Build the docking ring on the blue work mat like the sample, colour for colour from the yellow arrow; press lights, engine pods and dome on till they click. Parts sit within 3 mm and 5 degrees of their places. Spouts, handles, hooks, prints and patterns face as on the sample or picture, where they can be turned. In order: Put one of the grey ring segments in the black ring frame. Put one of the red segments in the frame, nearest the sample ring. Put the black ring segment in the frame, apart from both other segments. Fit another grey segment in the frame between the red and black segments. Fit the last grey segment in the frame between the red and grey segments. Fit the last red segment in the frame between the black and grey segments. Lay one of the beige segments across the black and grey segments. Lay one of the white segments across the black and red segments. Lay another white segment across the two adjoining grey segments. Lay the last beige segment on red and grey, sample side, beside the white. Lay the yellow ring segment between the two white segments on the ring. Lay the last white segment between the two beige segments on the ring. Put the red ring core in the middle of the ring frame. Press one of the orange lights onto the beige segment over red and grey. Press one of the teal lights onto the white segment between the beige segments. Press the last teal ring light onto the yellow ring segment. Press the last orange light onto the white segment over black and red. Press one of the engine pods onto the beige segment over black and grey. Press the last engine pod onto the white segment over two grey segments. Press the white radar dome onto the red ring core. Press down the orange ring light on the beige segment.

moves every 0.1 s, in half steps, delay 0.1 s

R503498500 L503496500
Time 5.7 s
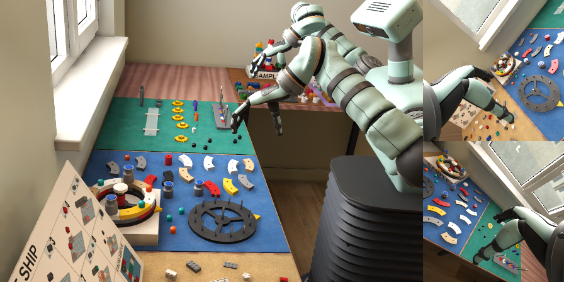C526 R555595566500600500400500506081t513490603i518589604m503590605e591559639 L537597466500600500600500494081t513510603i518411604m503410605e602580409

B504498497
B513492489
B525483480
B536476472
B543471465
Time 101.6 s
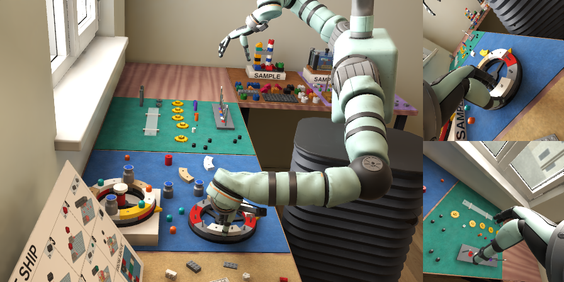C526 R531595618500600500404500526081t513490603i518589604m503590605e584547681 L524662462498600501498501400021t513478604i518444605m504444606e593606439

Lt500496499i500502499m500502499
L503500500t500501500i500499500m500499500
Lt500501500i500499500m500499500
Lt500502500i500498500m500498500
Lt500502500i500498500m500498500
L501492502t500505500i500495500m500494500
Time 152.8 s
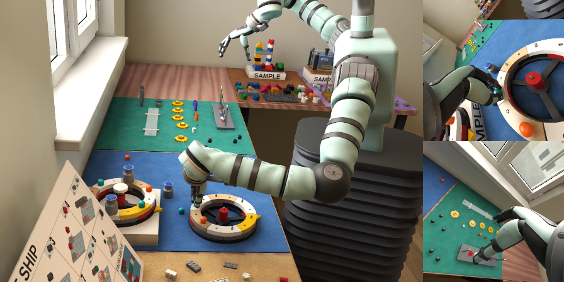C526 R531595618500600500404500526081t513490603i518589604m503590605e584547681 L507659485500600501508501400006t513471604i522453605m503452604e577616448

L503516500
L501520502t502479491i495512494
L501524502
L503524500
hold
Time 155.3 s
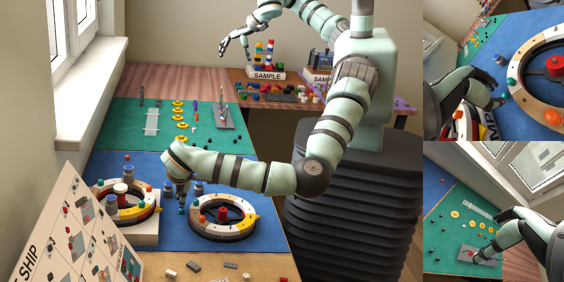C526 R531595618500600500404500527081t513490603i518589604m503590605e585547681 L497660487500600501508501400026t512480604i518441605m503442605e567616452

L503510500
L504522502t501498500i500502500m501502500
L504526502497500500500t501496500i500504500m501505500
L502522503
L501510502t500497500i500504500m500505500
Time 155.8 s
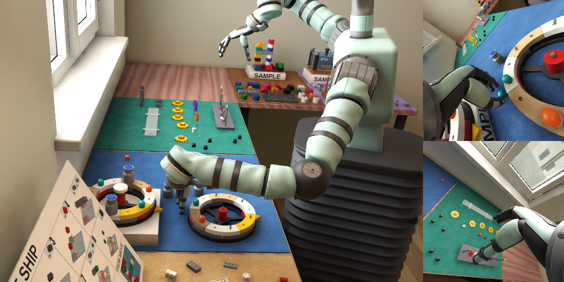C526 R531595618500600500404500527081t513490603i518589604m503590605e585547681 L497664487500600500508500400022t513478604i518443605m504444605e567618454

L503500500t500497500i500504500m500505500
Li500504500m500505500
Lt500497500i500504500m500505500
Lt500497500i500504500m500505500
Lt500502500i500504500m500501500
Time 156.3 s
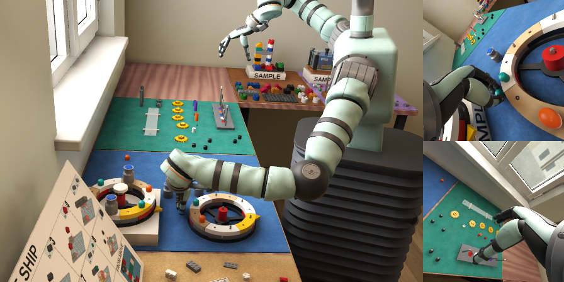C526 R531595618500600500404500527081t513490603i518589604m503590605e585547681 L497666487500600500508500400012t513474604i518449605m504451605e567619454

Lt500498499i499501499m500501499
Lt501492498i499503499m500502499
L503494500t501488497i499504498m500503499
L503476500t501492498i500504499m500502499
L506454501t500493498i500505498m500503498
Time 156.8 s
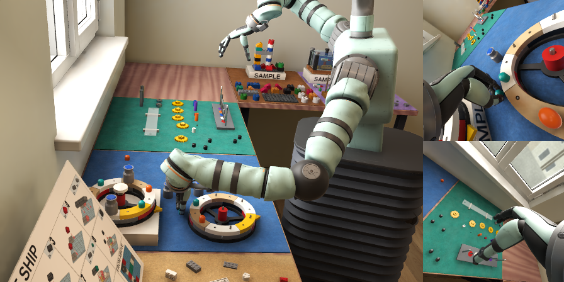C526 R531595618500600500404500527081t513490603i518589604m503590605e585547681 L497666487500600500508500400009t513473604i518450605m504452605e567619454

L512440499m500504498
L519434496t500493498e509474479
L534436493t500492498i499505499
L552442490t500490497i499506498
L570452484
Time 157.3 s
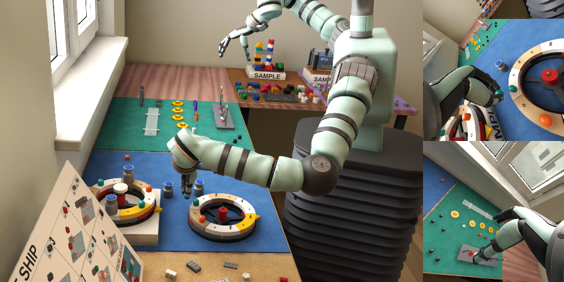C526 R531595618500600500404500526081t513490603i518589604m503590605e585547681 L501651485500600499508499400007t513472604i518451605m503453605e571612448

L585466481503500500500t500490497i500507498m500504499
L595480478
L601492476m500505498e592496480
L600504477e595506491
L592514478t501493498i500504499e590508499
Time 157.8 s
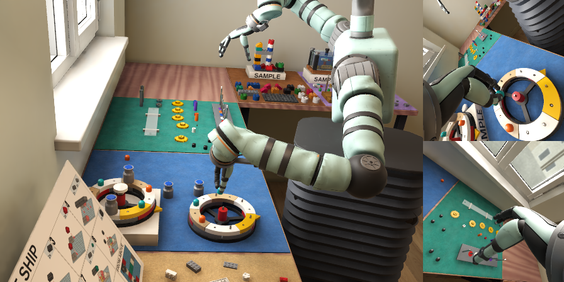C526 R531595618500600500404500526081t513490603i518589604m503590605e585547681 L524643480499600500508500400000t513468603i518455604m503455605e593606439

L573528482i500503499e572516507
L552542490t500503503i500500502m500501502
L530544493t500502503i500501502
L513534498t500500502i500503501
L506520501t500497500
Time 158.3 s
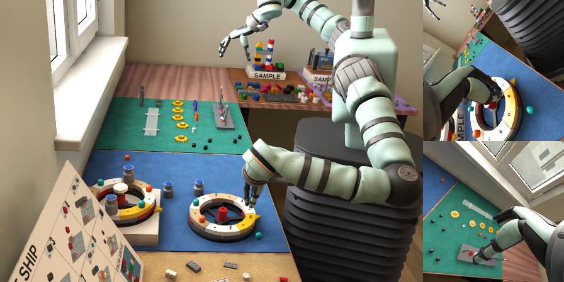C526 R531595618500600500404500527081t513490603i518589604m503590605e584547681 L541652476499600501508501400000t513466604i518455606m503458605e611611441

Lt500495498i499506498m500502499
Lt501490496i499508497m501503498
Lt501493498i499506498
Lt501497499i500503499m500501500
Lt501502500i500498500m499495501
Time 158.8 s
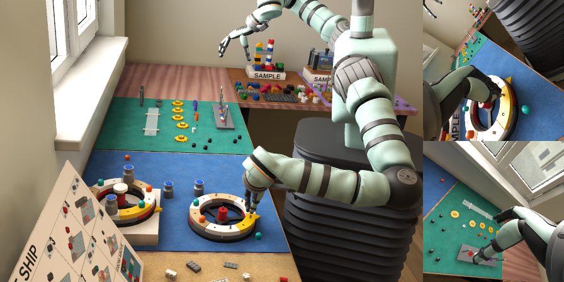C526 R531595618500600500404500526081t513490603i518589604m503590605e584547681 L541655476500600500508500400000t512465604i517458606m504459605e612613442

L501494502t500510500i500490501m499488501
Lt500514500i501484500m500484500
Li500485500m500487500
Li500492498
Li500495499
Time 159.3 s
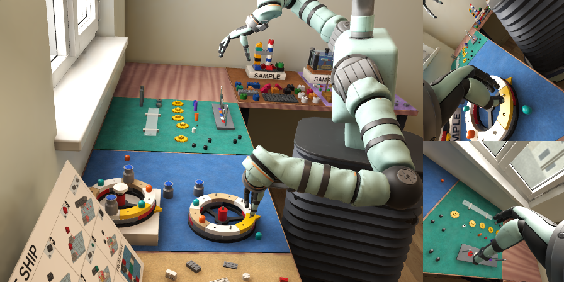C526 R531595618500600500404500527081t513490603i518589604m503590605e584547681 L541655476500600500508500400022t512478604i518445606m503443605e612612441

hold
hold
hold
hold
L506496495500508500500
L509494489500518500500
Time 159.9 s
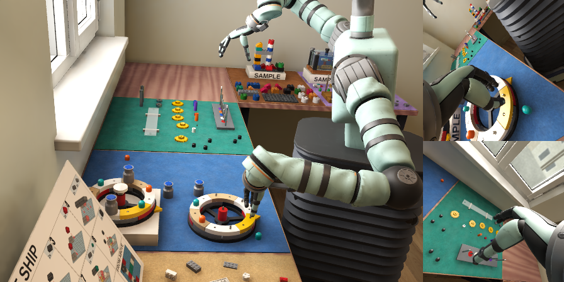C526 R531595618500600500404500527081t513490603i518589604m503590605e584547681 L541655476500600501507501400026t512480604i518442605m503442605e612612441

L510494483500526500500
L512496479500532500500
L512498476500536500500
L512498476498538501500
L512498476498536501500
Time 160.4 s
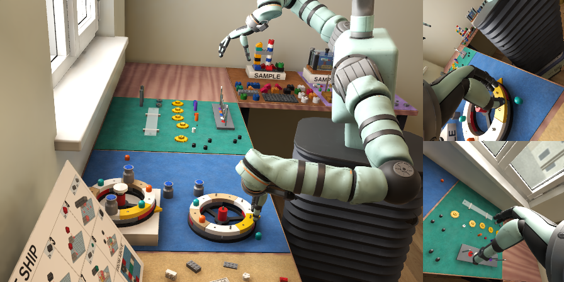C526 R531595618500600500404500526081t513490603i518589604m503590605e584547681 L544655470500600501478501402026t512480604i518442605m503442605e608608439

L512504479499532498500
L509516486499522498500
L507524493498512501500
L505516496498506501500
L503504500
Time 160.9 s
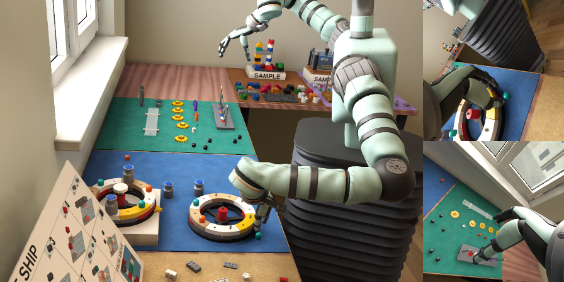C526 R531595618500600500404500527081t513490603i518589604m503590605e584547681 L546659465500600500457500410026t512480604i518442605m503442605e605606438

hold
L501498502500500500500
hold
hold
L504510502e500516507
L504524502t500497500i500503500m500503500e501526512
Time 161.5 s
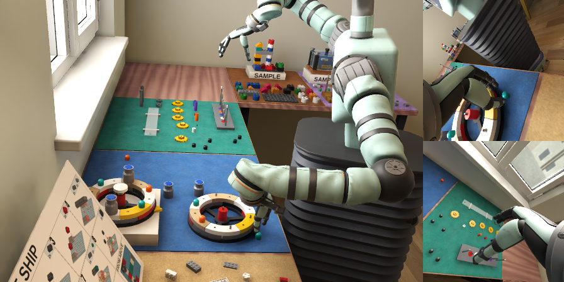C526 R531595618500600500404500527081t513490603i518589604m503590605e584547681 L546660465500600500457500410026t512480604i518442605m503442605e604607438

L504526502t500495500i500505500m500505500e498524511
L503520500t500495500i500505500m500505500
L501510502t500496500i500505500m500506500
Lt500496500i500505500m500506500
Lt500496500i500505500m500506500
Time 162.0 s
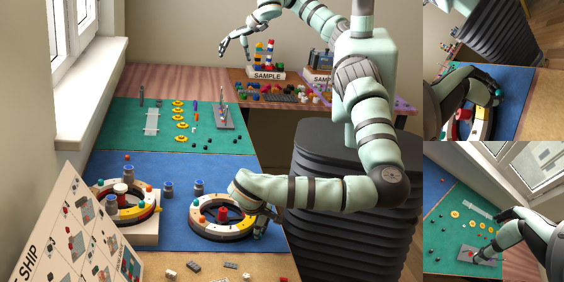C526 R531595618500600500404500527081t513490603i518589604m503590605e584547681 L546666465500600500457500410015t513475604i518447605m503447606e605612441

L503496500t501500500m500506500
Lt500501500i500500499m500506500
Lt500498499i500502499m500502499
Lt500492498i500505499
Lt501488497i499507499m501501499
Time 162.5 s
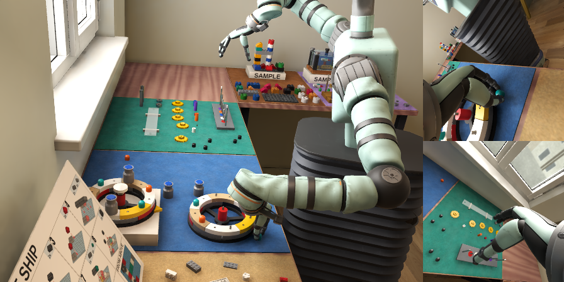C526 R531595618500600500404500527081t513490603i518589604m503590605e584547681 L546666465500600500457500410010t513475605i518450605m503455606e605612441

L503494500i499507498m501502499
L501478502
L502462503i500508497m500503498
L499448508t500496499i500503499m500502499
L495442516t500498500i500502500
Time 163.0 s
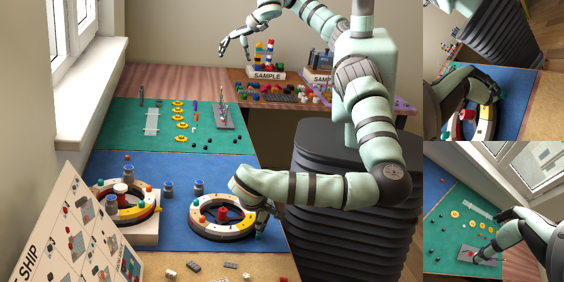C526 R531595618500600500404500527081t513490603i518589604m503590605e584547681 L546662466500600500457500410000t513465603i517456604m504456604e605609439

L486454535t499504502i500498501m500500501
L479474550t500501502i500502501m500502501
L482496540t500499501
L490510524t500496500i500503500
L498510511t500497499
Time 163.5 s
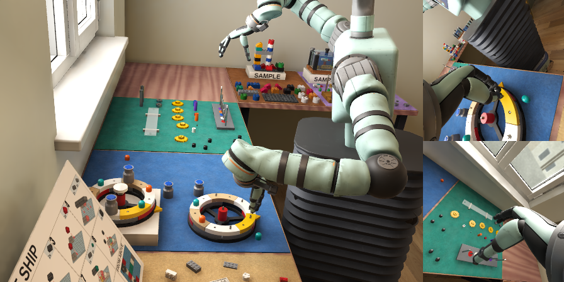C526 R531595618500600500404500527081t513490603i518589604m503590605e584547681 L542653474500600500457500410000t513467605i518456605m504457605e599605437

Lt501493498i500505498m500502499
Lt501491497i499506498m500503499
Lt500497499i500503499m500501499
L501496502t500501500i500499500m500498500
L501494502t500508500i500492500m500490501
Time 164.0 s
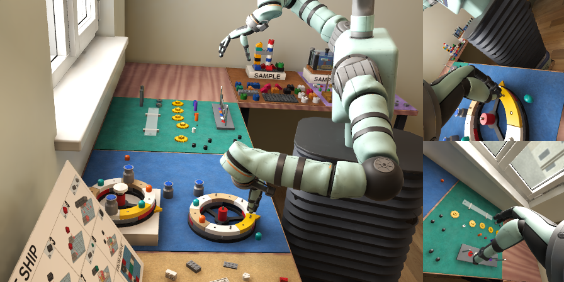C526 R531595618500600500404500527081t513490603i518589604m503590605e584547681 L542655476500600500457500410000t512465604i518457605m504459605e599606438

Lt500513500i500486501m500487501
Lt500513500i500486500m500489500
Lm500491500
hold
hold
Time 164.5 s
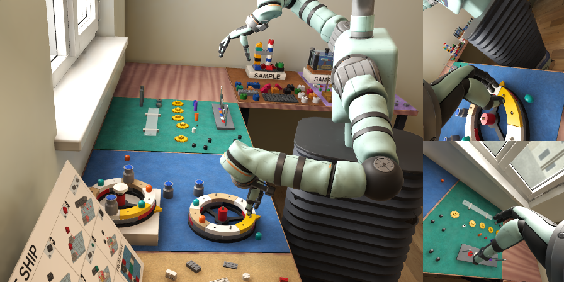C526 R531595618500600500404500527081t513490603i518589604m503590605e584547681 L542655476500600500457500410023t512479604i518442605m504444605e598606438

hold
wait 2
L509496486
L517496468
L522502459
L523510456
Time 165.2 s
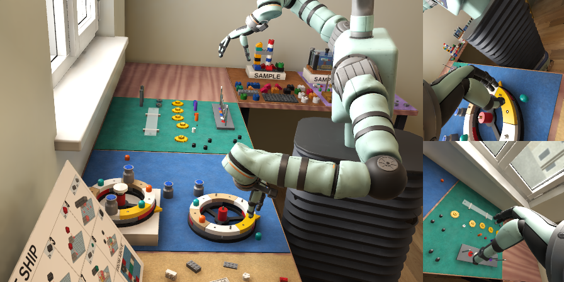C526 R531595618500600500404500526081t513490603i518589604m503590605e584547681 L543655472500600500457500410025t512480604i518441605m504442606e601605438

L515516469
L508518487
L505512496
L503504500
hold
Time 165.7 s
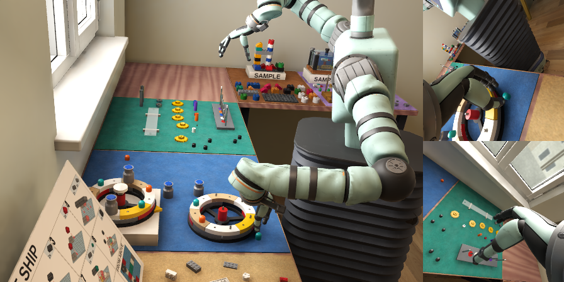C526 R531595618500600500404500527081t513490603i518589604m503590605e584547681 L546659465500600501457500410025t512480604i518441605m504442606e604606438

hold
hold
L501510502
L501524502t500497500i500503500m500503500
L501526502t500495500i500505500m500506500
L501522502i500505500
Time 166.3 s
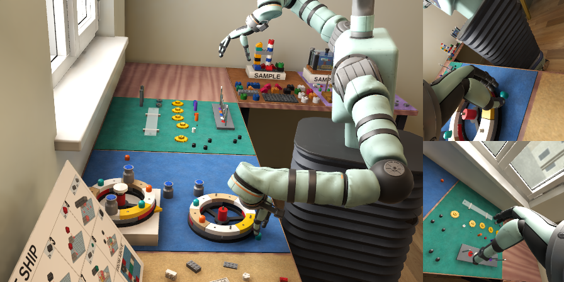C526 R531595618500600500404500527081t513490603i518589604m503590605e584547681 L546663465500600500457500410025t512479604i518442605m504442606e604608439

L502512503t500496500i500506500m500506500
Lt500497500i500506500m500506500
Lt500497501i500506500m500506500
L503496500t500501500i500501499m500506499
Lm500506500
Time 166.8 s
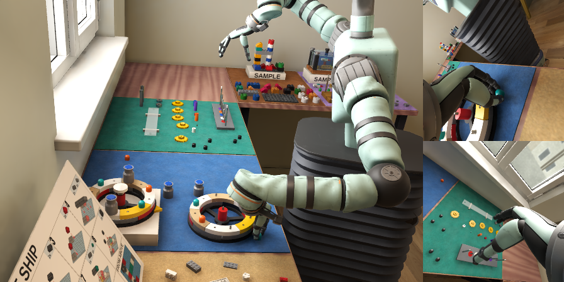C526 R531595618500600500404500526081t513490603i518589604m503590605e584547681 L546666465500600500457500410011t512474605i518449606m504452606e604611440

Lt501495499i499504499m500501499
Lt501489498i499507499m500500499
hold
L503494500t501489497i500508498m500502499
L501478502t501490497i500508497
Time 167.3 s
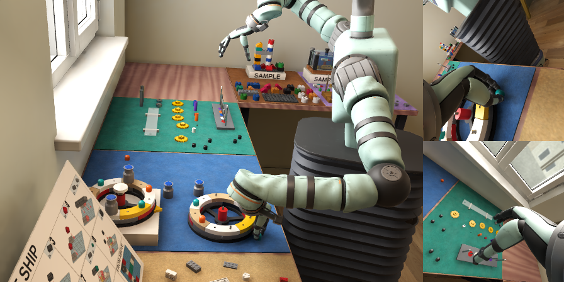C526 R531595618500600500404500527081t513490603i518589604m503590605e584547681 L546666465500600500457500410009t512473605i518450606m503454605e604611440

L500460503i499509497e497482492
L499446508
L496442518
L487456537t501490497m500503499
L479476550t501494498i500503499
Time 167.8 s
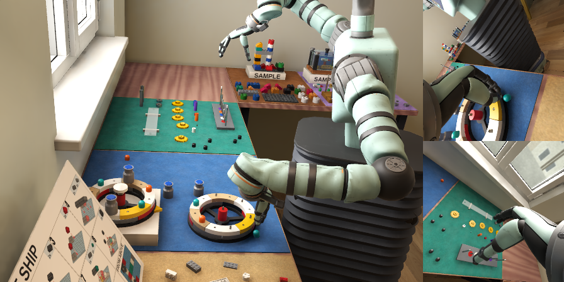C526 R531595618500600500404500527081t513490603i518589604m503590605e584547681 L545656467500600500457500410000t513466603i517457604m503456605e604604437

L483496542t500503502i501498502m500501501
L492510526t500501502i501501501m500501501
L498510511t500500502
L502504503t500496501i500503500m500501500
Lt500497499
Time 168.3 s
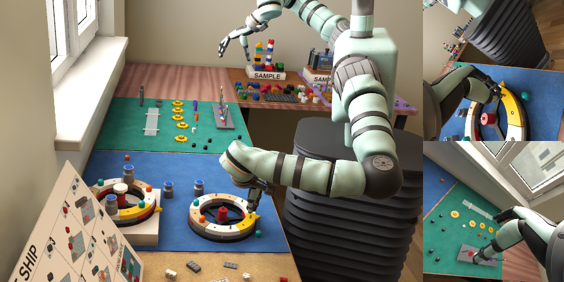C526 R531595618500600500404500526081t513490603i518589604m503590605e584547681 L541655476500600500457500410000t513467605i518457605m503458605e598605438

L501496502t501492497i499507498m500503499
Li499506498
Lt500496499i499504499m500501500
hold
Li500503499
Lt501497499i500502500
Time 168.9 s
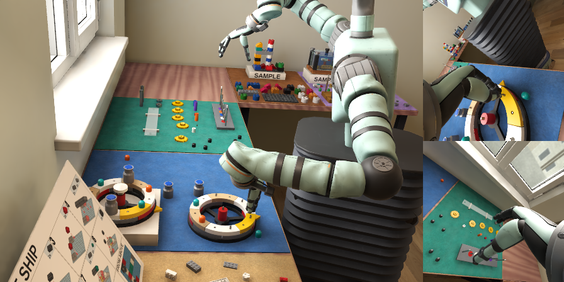C526 R531595618500600500404500527081t513490603i518589604m503590605e584547681 L541655476500600500457500410000t512466605i518458605m503459605e598606438

hold
Lt501496499
Lt501495499i500503499
hold
Lt501496499
Lt501497499
Lt500498499i499502499
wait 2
Lt501500499i500499500m500497500
L503494500t501508500i500491501m500492501
Lt501514500i500486501m500484500
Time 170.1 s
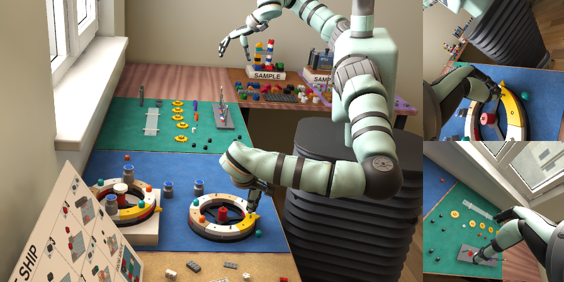C526 R531595618500600500404500527081t513490603i518589604m503590605e584547681 L541655476500600500457500410000t512466604i518456606m503457605e598606438

Lt500513500i500486500
Li500492499m500491499
Lm500496500
hold
hold
hold
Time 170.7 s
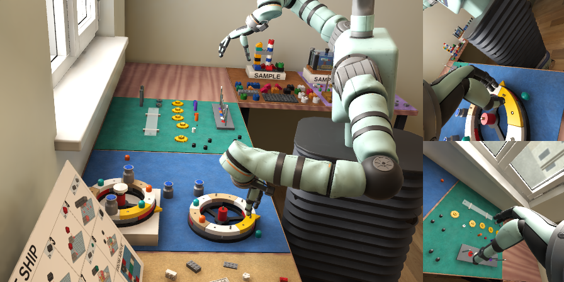C526 R531595618500600500404500527081t513490603i518589604m503590605e584547681 L541655476500600500457500410025t513479604i518442605m503442605e598605438

hold
L507498493500508500500
L514502482500518500500
L520506473500526500500
L522508469500530500500
L518512474500524500500
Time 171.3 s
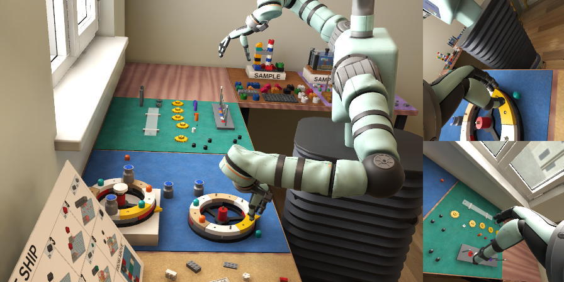C526 R531595618500600500404500527081t513490603i518589604m503590605e584547681 L544656471500600501444501417025t513480604i518442605m503442605e598604437

L513514483500516500500
L509508491498510501500
L505502496
hold
hold
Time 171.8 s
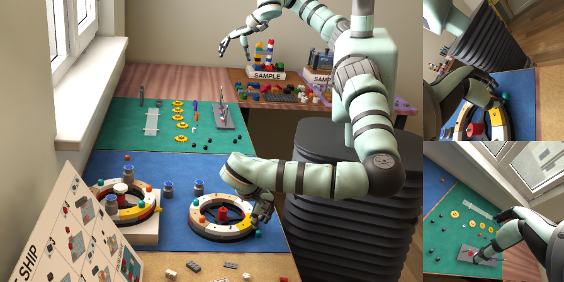C526 R531595618500600500404500527081t513490603i518589604m503590605e584547681 L546660467500600500435500424025t513480604i518442605m503442605e599604437

hold
L501510502
L501524502t500498500i500503500m500503500
L503526500t500495500i500505500m500505500
L504522502i500505500m500505500
L502510503500500500500t500496500i500505500m500505500
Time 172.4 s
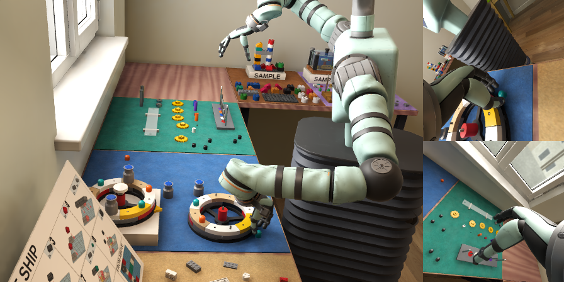C526 R531595618500600500404500527081t513490603i518589604m503590605e584547681 L546664467500600500435500424021t513478604i518444605m503444605e599607439

Lt500497500i500505500m500505500
L503498500t500497500i500505500m500505500
Lt500501500m500505500
Li500500499m500506500
Lm500506500
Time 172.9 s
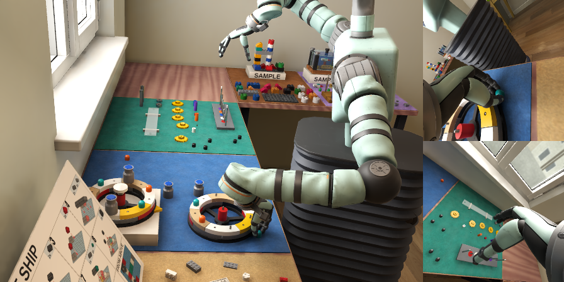C526 R531595618500600500404500527081t513490603i518589604m503590605e584547681 L547666468500600501435500424011t513475604i518450606m503452606e598609439

Lt500497499i500503499m500501499
Lt501492498i500506499
L501494502t500493499
L501478502t500493499m501501499
L501462502t501492498i499506498m501502499e497480492
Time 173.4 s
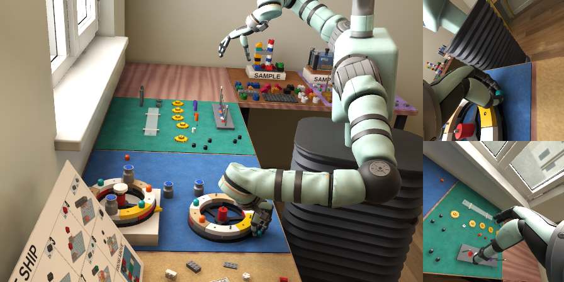C526 R531595618500600500404500526081t513490603i518589604m503590605e584547681 L546666468500600501435500424009t513474604i518451605m503454605e598608439

L499448506e495472489
L495442514t501492498i499507498m500503499
L484456529t500495499
L478474541t500496499i500503499m500502500
L482494533t499501502i501500502m500502502
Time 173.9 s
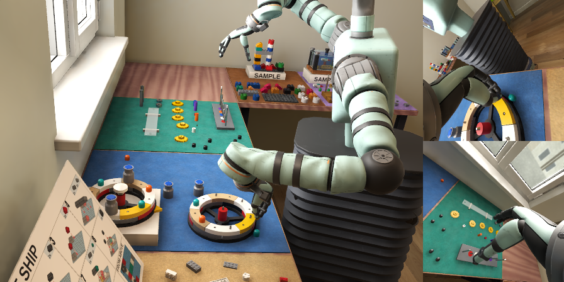C526 R531595618500600500404500527081t513490603i518589604m503590605e584547681 L544654471500600500435500424000t513467603i517457604m504457604e596601436

L490508520t500501502i501501502
L497508510t500499502m500501501
L501502504t500496500
Lt500498499i499503499m500501499
Lt500494498i499504499m500502499
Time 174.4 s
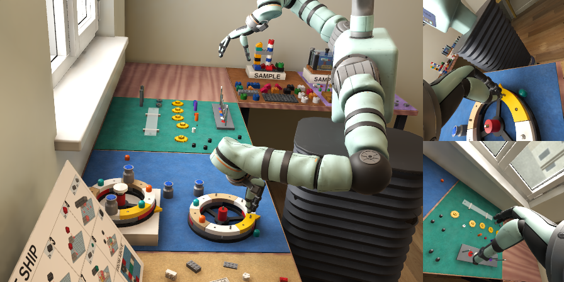C526 R531595618500600500404500526081t513490603i518589604m503590605e584547681 L541655476500600500435500424000t513467605i518458606m504458606e591603438

Lt500496499m500501499
hold
Lt501498499i500501499m500499499
L503494500t501504500i500492502m500492501
Lt501511500i501487501m500488501
Lt500513500i500485500m500486500
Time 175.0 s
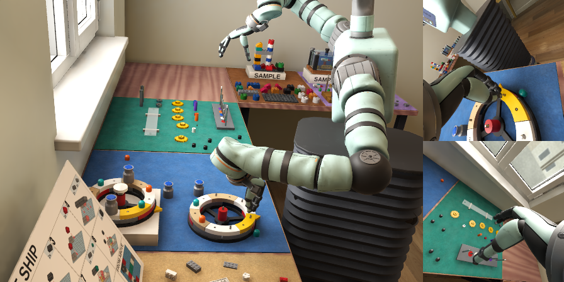C526 R531595618500600500404500527081t513490603i518589604m503590605e584547681 L541655476500600501435500424001t513468604i518454606m504455605e591603438

Li500487500m500489500
Li500494499
hold
hold
Lt500501500
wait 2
L513504483
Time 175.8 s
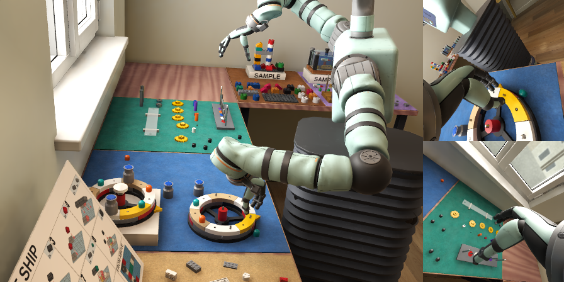C526 R531595618500600500404500527081t513490603i518589604m503590605e584547681 L541655476500600501435500424026t513480604i518442605m504441606e591602437

L521512468
L521516468
L517516475
L511510485
L505502494
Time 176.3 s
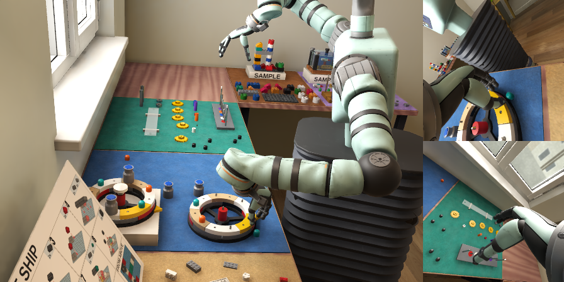C526 R531595618500600500404500526081t513490603i518589604m503590605e584547681 L545659469500600501435501424026t513480604i518442605m504441606e597603437

L503498500
hold
hold
hold
L503512500
L503526500t500498500i500503500m500503500
